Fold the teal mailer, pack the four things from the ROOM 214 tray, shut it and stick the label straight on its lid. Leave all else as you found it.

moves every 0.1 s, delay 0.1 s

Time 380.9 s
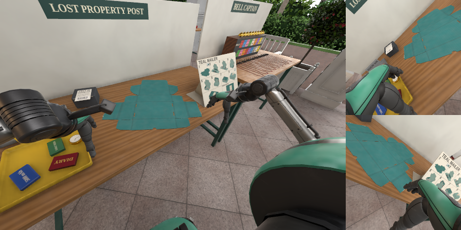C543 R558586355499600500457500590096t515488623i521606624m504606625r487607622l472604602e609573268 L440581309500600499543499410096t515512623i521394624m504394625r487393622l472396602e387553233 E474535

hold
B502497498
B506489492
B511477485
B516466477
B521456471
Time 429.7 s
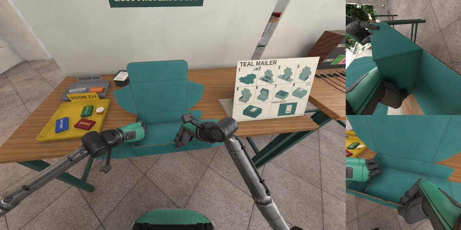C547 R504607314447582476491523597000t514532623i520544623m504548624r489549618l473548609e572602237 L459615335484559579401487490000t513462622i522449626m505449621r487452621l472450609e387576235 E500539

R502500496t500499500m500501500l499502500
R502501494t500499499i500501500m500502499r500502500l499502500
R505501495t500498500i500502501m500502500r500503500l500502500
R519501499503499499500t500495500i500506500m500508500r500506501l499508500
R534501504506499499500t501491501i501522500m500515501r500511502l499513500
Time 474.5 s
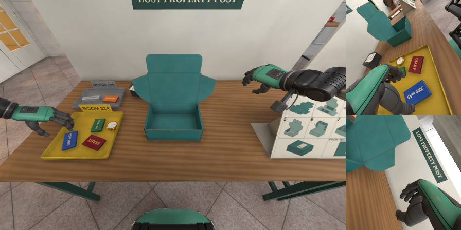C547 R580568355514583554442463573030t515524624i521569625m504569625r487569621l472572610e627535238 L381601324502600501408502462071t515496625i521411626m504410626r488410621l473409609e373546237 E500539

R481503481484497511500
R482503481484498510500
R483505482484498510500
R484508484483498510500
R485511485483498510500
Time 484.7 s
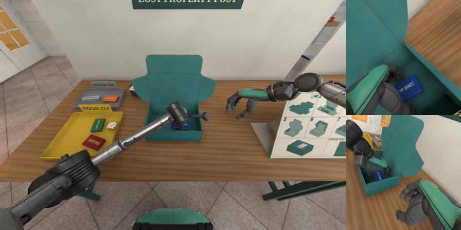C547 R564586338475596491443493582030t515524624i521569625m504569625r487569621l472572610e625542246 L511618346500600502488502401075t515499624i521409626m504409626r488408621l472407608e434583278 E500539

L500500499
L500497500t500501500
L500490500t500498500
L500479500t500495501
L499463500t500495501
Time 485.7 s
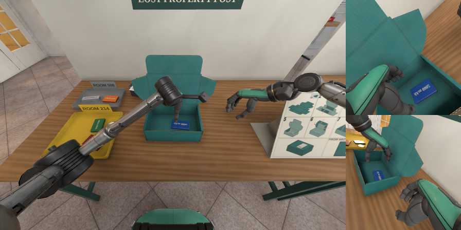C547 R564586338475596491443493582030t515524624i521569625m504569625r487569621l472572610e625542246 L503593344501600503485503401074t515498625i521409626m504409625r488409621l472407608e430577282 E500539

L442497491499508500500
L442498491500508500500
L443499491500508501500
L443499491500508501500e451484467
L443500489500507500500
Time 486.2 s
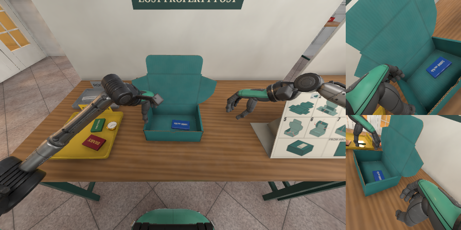C547 R564586338475596491443493582030t515524624i521569625m504569625r487569621l472572610e625542246 L473591340501600503470503405074t515498625i521409626m504409625r488409621l472407608e404576270 E500539

L443502487499505500500
L445505484499503500500
L446507482500502500500
L447510480
L448512479e468430457
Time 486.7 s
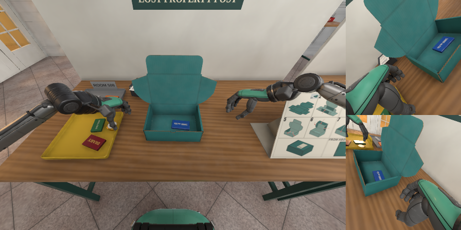C547 R564586338475596491443493582030t515524624i521569625m504569625r487569621l472572610e625542246 L444594332502600503464503407074t515498625i521409626m504409625r488409621l472407608e381562247 E500539

L455513481e476410473
Re500499501 L463514484499500501500e491406488
L464517485e503421496
L456521484
L460521483500499500500
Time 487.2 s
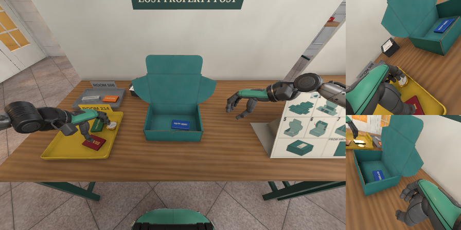C547 R564586338475596491443493582030t515524624i521569625m504569625r487569621l472572610e625542246 L421601323501600502464502407074t515498625i521409626m504409625r488409621l472407608e372520234 E500539

L476512490
L492503497
hold
L501500500
hold
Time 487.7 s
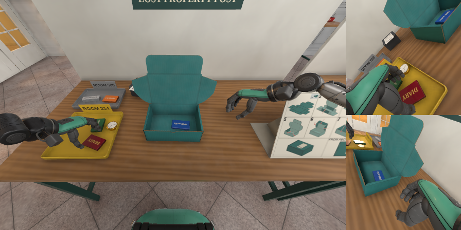C547 R564586338475596491443493582030t515524624i521569625m504569625r487569621l472572610e625541246 L413606320501600502465503407074t515498625i521409626m504409625r488409621l472407608e374510233 E500539

L500501500
L501513500500499500500
L502528500
L502531500500499500500
L500525499500499500500
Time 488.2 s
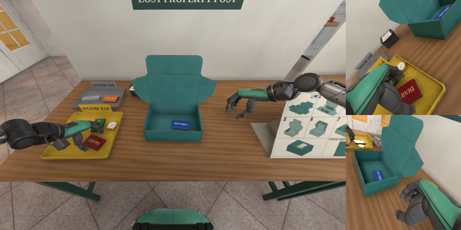C547 R564586338475596491443493582030t515524624i521569625m504569625r487569621l472572610e625541247 L414614320501600502465502406074t515498625i521409626m504409625r488409621l472407608e373517233 E500539

L500513500
hold
hold
L500502500t500498500
Lt501499500i500501500m500502500r500502500l500502501
Lt501493500i500507500m500507500r500508500l500507501
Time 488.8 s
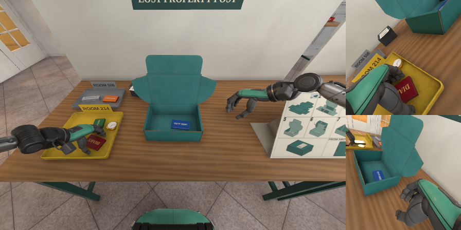C547 R564586338475596491443493582030t515524624i521569625m504569625r487569621l472572610e625542247 L414618320501600502466502406075t514499624i521409626m504409625r488409621l472407608e371524234 E500539

Lt501488500i500511500m500512500r500513500l500512501
Lt501488500i500511500m500512500r500513500l500512500
Lt501487500i500511500m500510500r500505500l500504500
Lt500487500i500505500m500505500r500505500l500504500
Lt500498500i500501500m499500500l500504500
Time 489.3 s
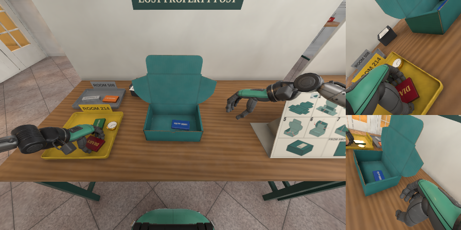C547 R564586338475596491443493582030t515524624i521569625m504569625r487569621l472572610e625542247 L414618319501600501466502406055t515493624i521422626m504423625r488423621l472421609e372524234 E500539

Lt501494500i500502499m500501499r500505500l500505500
Lt501487499i500506499m500503499r500501500
Lt501480499i500509499m501505499r500501500
Li500507499r500501500
Lt501480498i500509498m500506499l500503500
Lt501480498i499510499
L499500501r500502500
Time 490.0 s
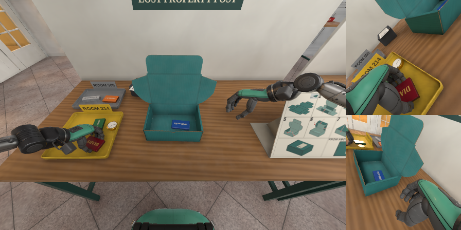C547 R564586338475596491443493582030t515524624i521569625m504569625r487569621l472572610e625542247 L414618320501600502466502406051t515491624i521425625m504425625r488424622l472427609e372524234 E500539

L499497501
L500491501
L501485500
L500487500
L500494500
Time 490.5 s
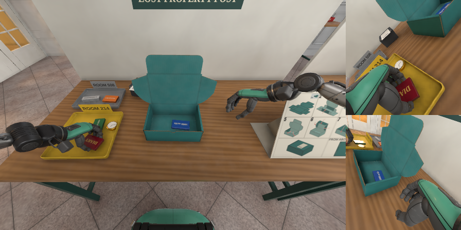C547 R564586338475596491443493582030t515524624i521569625m504569625r487569621l472572610e625541246 L414614319501600502466502406051t515490624i520424626m504424625r488424622l472429609e372520233 E500539

hold
hold
L507482502500499500500
L516464505500498500500
L529461511500497500500t499480498i500510498r500503499
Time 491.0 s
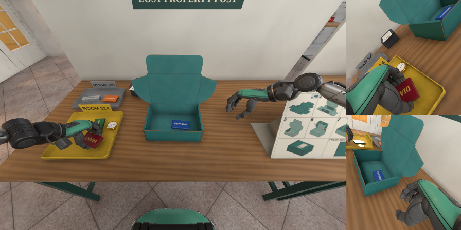C547 R564586338475596491443493582030t515524624i521569625m504569625r487569621l472572610e625541246 L416609320501600502467503406051t515490624i520424626m504424625r488424622l472429609e373518233 E500539

L539469515500495500500
L542476518500493500500
L542481519500493500500e507593521
L545486519500493500500e521592533
L551488520500493500500e536580546
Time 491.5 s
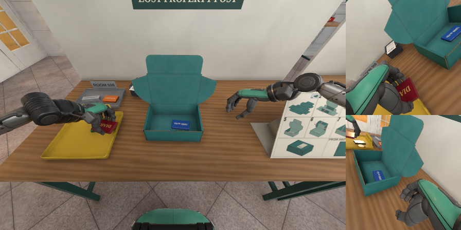C547 R564586338475596491443493582030t515524624i521569625m504569625r487569621l472572610e625541246 L436595329501600502477502403051t514491624i521425626m504424625r488425621l472429609e373542237 E500539

L554491520500493500500e544563550
L555494519500494500500e546543550
L556496518
L556498516500498500500
L556501515
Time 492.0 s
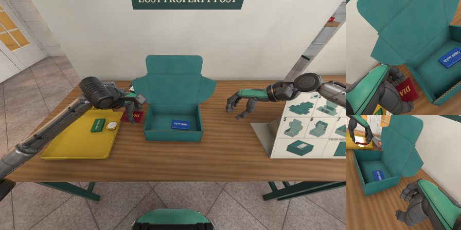C547 R564586338475596491443493582030t515524624i521569625m504569625r487569621l472572610e625541246 L464591339501600502486502401051t514491624i521425626m504424625r488425621l472429609e394572262 E500539

L556504515
L549516513
L540531510
L524545506
L510553502
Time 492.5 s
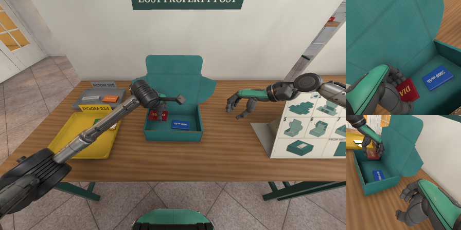C547 R563586338475596491443493582030t515524624i521569625m504569625r487569621l472572610e625541246 L489600345500600502487502401051t514491624i521425626m504424625r488425621l472429609e416578276 E500539

L501546500e497510488
L498531499
L498517500
L499511499
L499505500
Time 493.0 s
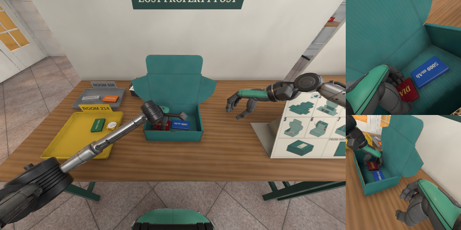C547 R564586338475596491443493582030t515524624i521569625m504569625r487569621l472572610e625541246 L491617346500600502487502401051t514491624i521425626m504424625r488425621l472429609e417583272 E500539

L499502500
hold
hold
L500500500
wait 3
Lt500485499i500507499m500505499r500501500
Lt500495500i500502500m500502500
Lt500501500i500499500m500499500r500499500l500499500
Lt500501500i500499500m500499500r500499500l500498500
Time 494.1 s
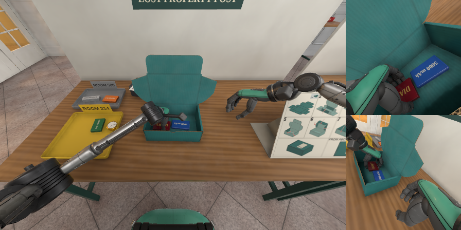C547 R564586338475596491443493582030t515524624i521569625m504569625r487569621l472572610e625541247 L491618346501600502487502401052t514491624i521424626m504424625r488424621l472429609e417583272 E500539

Lt500502500i500498500m500498500r500498500l500497500
Lt500502500i500498500m500497500r500497500l500497500
Lt500505500i500493500m500493500r500493500l500493500
Lt500510500i500488500m500488500r500487500l500484499
Ll500484499
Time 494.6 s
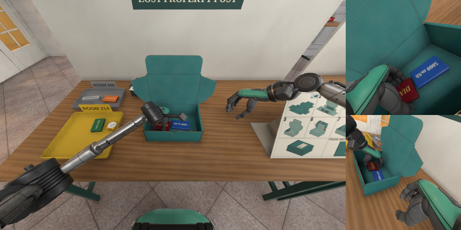C547 R564586338475596491443493582030t515524624i521569625m504569625r487569621l472572610e625541247 L491618346501600502487502401063t514495624i521418626m503418625r487418622l472421609e417583271 E500539

Lt501507500
Lt501499500
L500499500
L500497500t500497500
L500490500t500498500
L500481500t500498500
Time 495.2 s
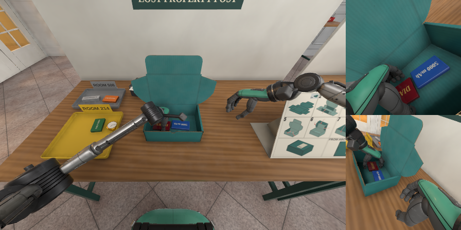C547 R564586338475596491443493582030t515524624i521569625m504569625r487569621l472572610e625541246 L491618346501600502487502401076t515501625i521410626m503410625r487409621l472408608e417583271 E500539

L499466499t500497500
L498455499
L490451499500502500500
L480457497500505500500
L466470495500508500500
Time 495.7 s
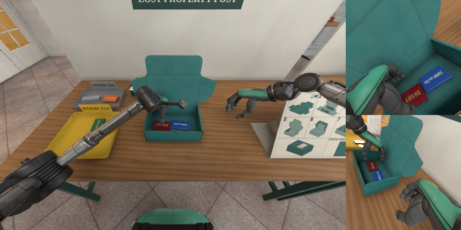C547 R564586338475596491443493582030t515524624i521569625m504569625r487569621l472572610e625541246 L489600346501600503486503401072t515497625i521410626m503410625r487409621l472408608e416579276 E500539

L455483494500510500500e460485483
L449493494499511500500
L448498494499510500500
L449501495500506500500
L449503497
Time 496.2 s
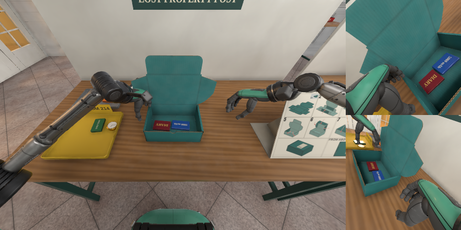C547 R564586338475596491443493582030t515524624i521569625m504569625r487569621l472572610e625542247 L467591343501600502469502405072t515497625i521410626m503410625r487409621l472408608e397571266 E500539

L450507499500495500500
L450511502500489500500
L451517503500485501500
L453521503500484501500
L456525503500485500500
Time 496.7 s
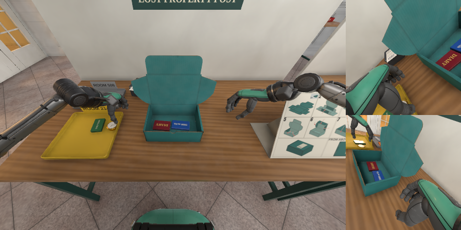C547 R564586338475596491443493582030t515524624i521569625m504569625r487569621l472572610e625542247 L440596343501600503480503402072t515497625i521410626m503410625r487409621l472408608e384564251 E500539

L460526503500487500500e491491485
L475518501500492500500
hold
L500500500500499501500
L501499500
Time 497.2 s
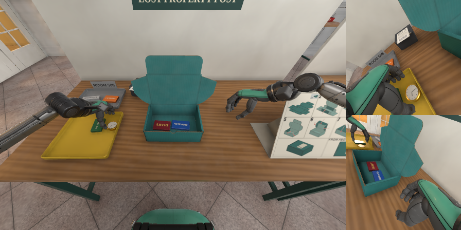C547 R564586338475596491443493582030t515524624i521569625m504569625r487569621l472572610e625542247 L424606344501600503498503400072t515497625i521410626m503410625r487409621l472408608e380561245 E500539

hold
L500502500
L501516501
L503530501
L503531501
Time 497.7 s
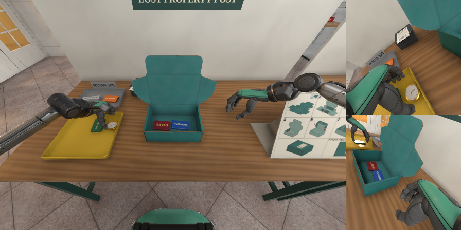C547 R564586338475596491443493582030t515524624i521569625m504569625r487569621l472572610e625542247 L424608344500600503499503400072t515497625i521410626m503410625r487409621l472408608e380562245 E500539

L501523500
L500511500
hold
Lt500499500
hold
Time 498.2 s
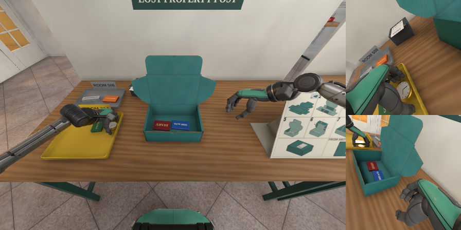C547 R564586338475596491443493582030t515524624i521569625m504569625r487569621l472572610e625542247 L425618345500600503499503400072t515497624i521410626m503410625r487409621l472408608e382566245 E500539

Lt500498500i500501500m501503500r500503500l500505501
Lt500492500i500507500m501508500r500509500l500510501
Lt500488500i500510500m500512500r500512500l500513501
Lt500488500i500510500m500512500r500512500l500512500
Lt500488500i500511500m500512500r500512500l500505500
Lt500489500i500507500m500506500r500505500l500504500
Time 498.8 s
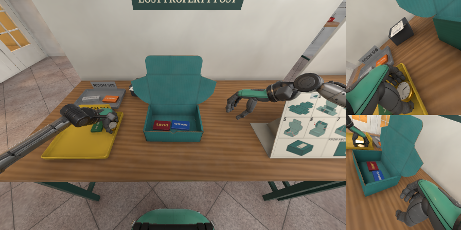C547 R564586338475596491443493582030t515524624i521569625m504569625r487569621l472572610e625542247 L425618345500600502499502400054t515490624i521420626m504421626r487421621l473422609e382566245 E500539

Lt500501500i500506500m500499500r500504500l500503500
Lt500497500i500502500m500503499r500504500l500505500
Lt501490499i500505499m500506498
Lt501482498i500508498m500507498
Lt501481497
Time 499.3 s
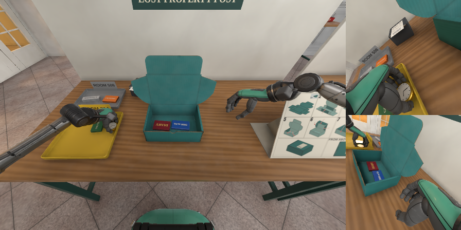C547 R564586338475596491443493582030t515524624i521569625m504569625r487569621l472572610e625542247 L425618345500600502499502400049t515489625i521426626m504424626r487431621l473429609e382566245 E500539

Lt501480497i500509498m500508498r500502500l500502500
hold
L500499500
L500495500r500502499
L500489500
L500485500
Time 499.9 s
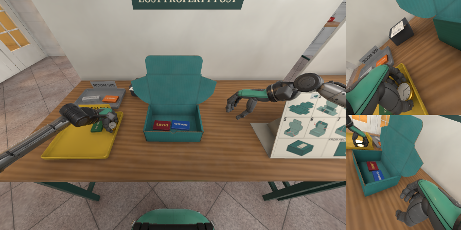C547 R564586338475596491443493582030t515524624i521569625m504569625r487569621l472572610e625542246 L425617344500600502499502400047t516488624i521427625m503425625r487432621l473431609e382566245 E500539

L500488500
hold
hold
hold
L504483500500501500500
